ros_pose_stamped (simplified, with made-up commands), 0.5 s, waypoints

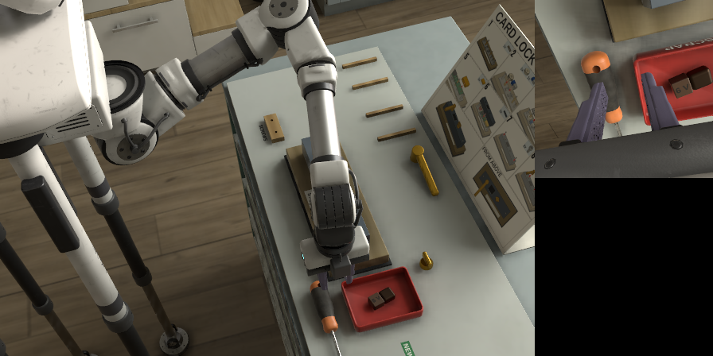R 548 -288 927, 0 0 -100, 100 0 0, 36. Base. Camera 374 -912 2013, 8 64 -77, 97 -24 -10
pose: {position: {x: 0.5484, y: -0.2880, z: 0.9269}, orientation: {x: -0.707, y: -0.707, z: -0.001, w: 0.002}}
gripper: {position: 0.0358}
base: {forward: 0.0000, left: 0.0000, turn_left: 0.000}

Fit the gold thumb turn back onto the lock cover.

pose: {position: {x: 0.7194, y: -0.2718, z: 0.9210}, orientation: {x: -0.707, y: -0.707, z: -0.001, w: 0.002}}
gripper: {position: 0.0278}
base: {forward: -0.0001, left: -0.0001, turn_left: 0.000}
